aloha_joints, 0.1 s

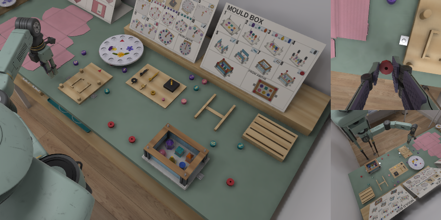R joints -79 98 90 57 84 94 22, 647 513 71, 0 1 -100, -1 -100 -1, 25. Torso joints 619. Base. Camera 133 -368 987, 51 28 -81, 48 -88 0
[-1.384, 1.702, 1.562, 0.994, 1.470, 1.645, 0.391, 0.21, 0.619, 0.000, 0.000, 0.000]

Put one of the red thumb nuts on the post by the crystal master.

[-1.433, 1.725, 1.512, 1.173, 1.454, 1.685, 0.162, 0.00, 0.618, 0.000, 0.000, 0.000]
